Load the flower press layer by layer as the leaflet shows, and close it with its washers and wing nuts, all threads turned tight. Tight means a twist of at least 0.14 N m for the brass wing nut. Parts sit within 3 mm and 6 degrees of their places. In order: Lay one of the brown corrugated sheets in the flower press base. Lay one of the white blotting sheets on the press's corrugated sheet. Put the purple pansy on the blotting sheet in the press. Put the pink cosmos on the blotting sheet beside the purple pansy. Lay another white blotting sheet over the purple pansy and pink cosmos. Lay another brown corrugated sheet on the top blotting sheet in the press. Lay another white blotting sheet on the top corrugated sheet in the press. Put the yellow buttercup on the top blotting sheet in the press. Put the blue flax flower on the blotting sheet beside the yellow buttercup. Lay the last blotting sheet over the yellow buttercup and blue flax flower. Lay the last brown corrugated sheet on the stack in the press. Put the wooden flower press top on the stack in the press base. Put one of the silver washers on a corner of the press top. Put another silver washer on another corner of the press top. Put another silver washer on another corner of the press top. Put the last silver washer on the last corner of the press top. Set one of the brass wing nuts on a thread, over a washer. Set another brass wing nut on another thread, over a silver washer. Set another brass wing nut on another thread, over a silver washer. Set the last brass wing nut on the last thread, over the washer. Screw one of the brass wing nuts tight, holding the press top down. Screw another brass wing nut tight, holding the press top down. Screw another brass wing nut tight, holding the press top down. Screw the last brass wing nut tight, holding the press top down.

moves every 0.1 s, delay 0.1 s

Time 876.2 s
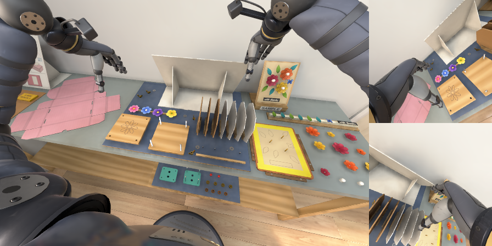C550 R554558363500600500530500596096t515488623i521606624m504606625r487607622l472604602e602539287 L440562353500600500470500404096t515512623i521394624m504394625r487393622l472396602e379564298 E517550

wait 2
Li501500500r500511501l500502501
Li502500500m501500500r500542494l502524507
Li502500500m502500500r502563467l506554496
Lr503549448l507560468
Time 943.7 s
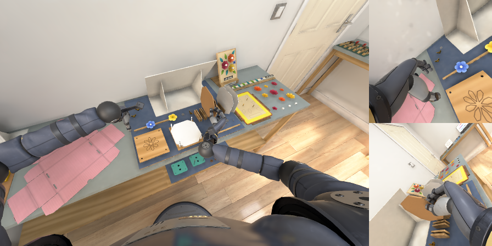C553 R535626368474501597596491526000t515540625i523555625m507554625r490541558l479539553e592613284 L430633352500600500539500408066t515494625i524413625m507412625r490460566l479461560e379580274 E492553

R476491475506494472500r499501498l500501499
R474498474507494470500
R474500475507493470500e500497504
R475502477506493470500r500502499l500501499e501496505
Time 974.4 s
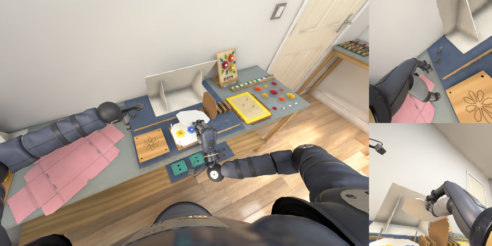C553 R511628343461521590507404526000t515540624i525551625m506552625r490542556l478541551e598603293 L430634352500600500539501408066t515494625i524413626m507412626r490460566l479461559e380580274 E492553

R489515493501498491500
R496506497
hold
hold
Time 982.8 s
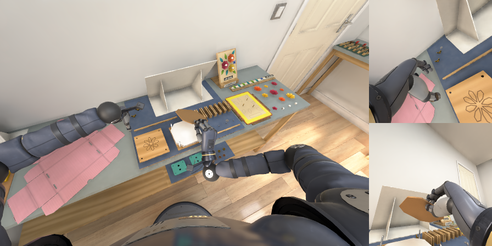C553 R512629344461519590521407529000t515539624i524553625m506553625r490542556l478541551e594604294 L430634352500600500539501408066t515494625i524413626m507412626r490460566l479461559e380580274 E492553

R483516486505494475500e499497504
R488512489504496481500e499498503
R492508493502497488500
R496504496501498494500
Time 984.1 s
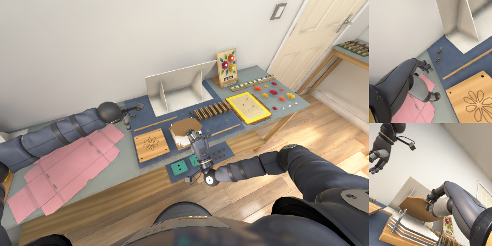C553 R505642341462525589490403523000t515539624i524553625m506553625r490542556l478541551e590607294 L430634352500600500539501408066t515494625i524413626m507412626r490460566l479461559e380580274 E492553

hold
hold
Rt501507498i499496499m500497498 L500500498499496497500t500507500i500493500m500493500
Rt499500500i500499500m500499500 L501500496498492494500
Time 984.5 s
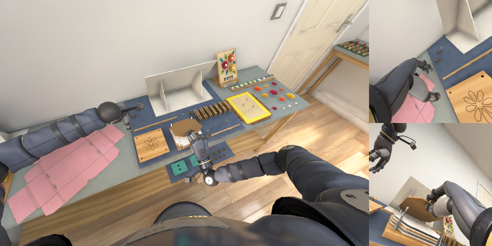C553 R505643341462525589490403523000t515539624i524553625m506553625r490542556l478541551e590607294 L430634352500600500540500408067t515494625i524413626m507412626r490460566l479461559e380580274 E492553

R500501500t500499500i500501500m500502500 L502501494496486491500
Rt500498500i500503500m500503500 L502501491495482488500
R501503499t500497500i500504500m500504500 L502502489494478485500
R501506498t500495500i500506500m500505500r500499502l500499502 L502502488493476484500
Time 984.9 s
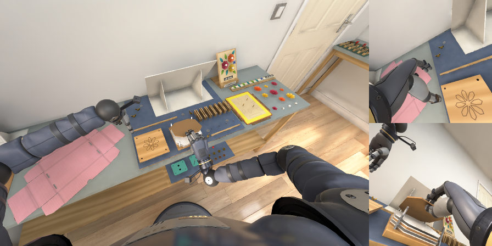C553 R505643341462525589490403523004t515537624i524556626m506556625r490542556l478541551e590607294 L431634349516599496558488420080t515501625i524406626m507406626r490460566l479461559e380581274 E492553

R501511496m500504500l500499504e495504499 L503502487493475483500
R502514495r500499506l500499503e493506498 L503501487493475483500
R502515494r500499504l501499505e494507496 L503502486493475483500
R503514493e495507495 L503502486493475483500
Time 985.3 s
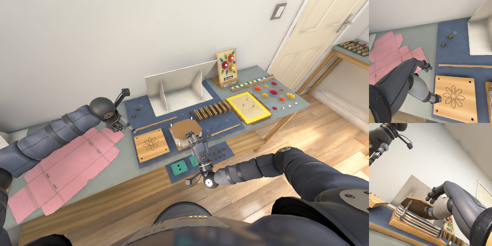C553 R506648339462525589490403523014t515532624i524561626m506561625r490540561l478540555e588609294 L434634343542591497577463448080t515501625i524406626m507405626r490460566l479461559e380584271 E492553

R505510489r500500502l501499504 L503502486493475483500
R506506485r500500502l500500502 L503502486493475483500
R507503483r500500502 L504503486493475483500e494503485
R507501485r500500502 L504503485493475483500
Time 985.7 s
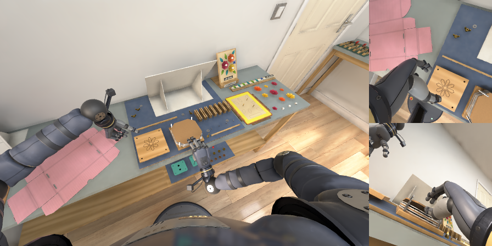C553 R508652334462525589490403523014t515532624i524561626m506561625r490540564l478539559e588611291 L436635338563578509578439483080t515501625i524406626m507405626r490460566l479461559e378587265 E492553

R504501491t500501500r500500502 L504502485493475483500
R501501497 L504505486493476484500
L504515489495481487500
L504525492496487491500
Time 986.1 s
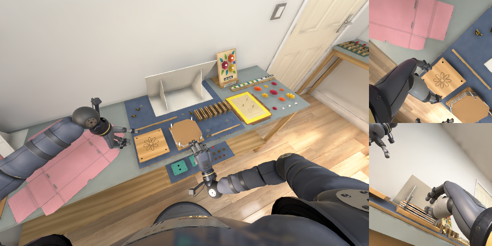C553 R509652331462525589490403523013t515533624i524561626m506561625r490540566l478539559e589611289 L438638332574561528559421518080t515501625i524406626m507405626r490460566l479461559e375590255 E492553

L504526496498493495500
L503521500
L501512501
hold
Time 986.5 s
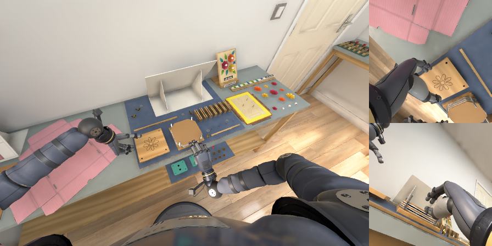C553 R509652331462525589490403523013t515533624i524561626m506561625r490540566l478539559e589611289 L439646331575559532554419523080t515501625i524406626m507405626r490460566l479461559e376593253 E492553

hold
hold
R492496498497495502500t500492500i500508500m500508500
R482493496493489505500t500483500i500516500m500517500
R471489493487482508500t500477500i500521500m500521500e503487515
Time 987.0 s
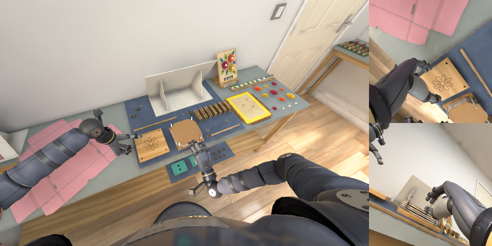C553 R507651330457527586491404526022t515529624i524566626m506565625r490540566l478539559e590610291 L439647331574559532554419523080t515501625i524406626m507405626r490460566l479461559e377593253 E492553

R462485489481475510500t500474500i500525500m500524500e503482520
R456482484474471511500m500518500e504477523
R454481479469469511500e502475524
R456481476465470509500e500474524
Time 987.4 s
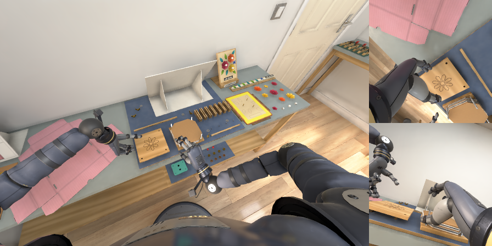C553 R491646325430539560491412547074t515503625i524591626m506591626r490540566l478539559e591604297 L440647331574559532554419523080t515501625i524406626m507405626r490460566l479461559e377593253 E492553

R460483475463472505500e498473524
R466485476462476502500e496474523
R471487478461479499500e493474522
R475490481461483495500e489473522
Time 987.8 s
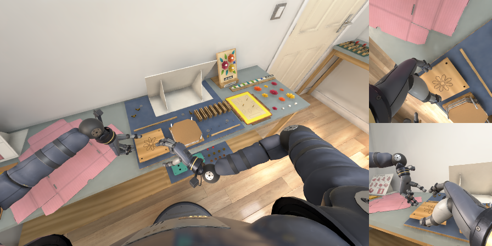C553 R473640312413549503472445579080t515499624i524594626m506594626r490540566l478539559e590593307 L440647331574559532554419523080t515501625i524406626m507405626r490460566l479461559e377593253 E492553

R479492485462486491500e484470524
R483495491463490488500e477462528
R486498495464494485500
R488501501466498481500e454439532
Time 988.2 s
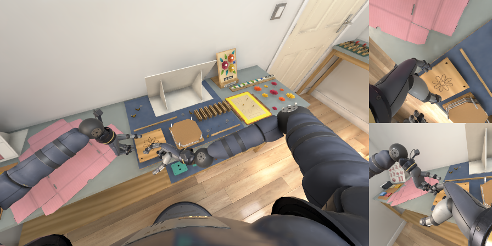C553 R464636304422546457452499588080t515499624i524594626m506594626r490540566l478539559e583580318 L439647331574559532554419523080t515501625i524406626m507405626r490460566l479461559e377593253 E492553

R491503507469502478500e441427528
R494505514473506475500e433424518
R496507520476509473500e431429505
R498507526479514472500 L500500499
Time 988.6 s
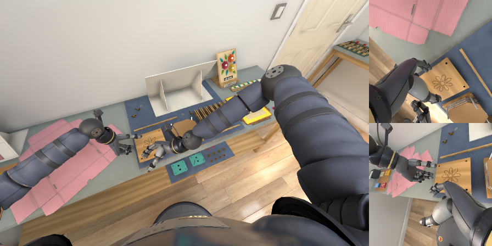C553 R461638305434542438462552576080t515499624i524594626m506594626r490540566l478539559e560553328 L440647331574559532554419523080t515501625i524406626m507405626r490460566l479461559e377593253 E492553

R500507528483516472500
R501504523490514478500e460471488
R502502517495511485500e478487492
R503502515497510489500e487493495
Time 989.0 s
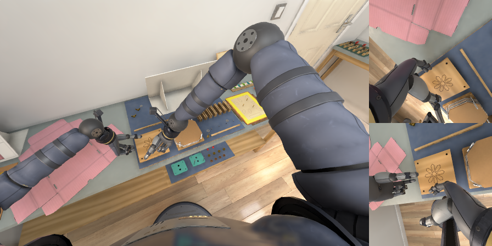C553 R461640316439551439500577563080t515499624i524594626m506594626r490540566l478539559e537533325 L440647331575559532554419523080t515501625i524406626m507405626r490460566l479461559e377593253 E492553

R502501513497509490500e489495496
R501502512498508490500e491497497
R501501514498510489500e490497496
R505500524498518482500e484494493
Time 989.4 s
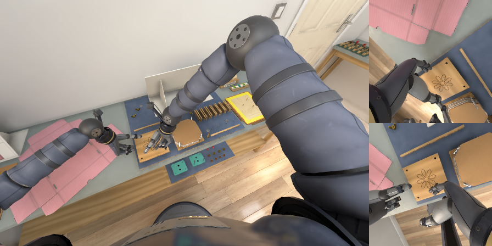C553 R461642322440558445521578559080t515499624i524594626m506594626r490540566l478539559e532530323 L439647331574559532554419523080t515501625i524406626m507405626r490460566l479461559e376593253 E492553

R509498534500525475500e479494491
R510494537504527475500e479496491
R510492531506525479500e485500494
R509492523506520485500e491502497
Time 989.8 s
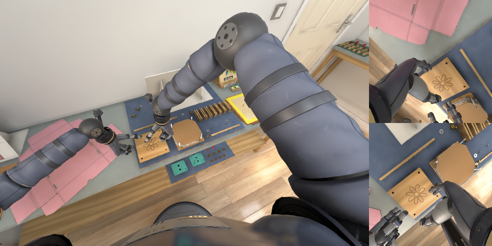C553 R465641336446576464561565546080t515499624i524594626m506594626r490540566l478539559e525528320 L439647331574559532554419523080t515501625i524406626m507405626r490460566l479461559e377593253 E492553

R507496515504514490500e495504499
R503508507502507495500e496513502
R499519501e500521505
R498525499e502527507
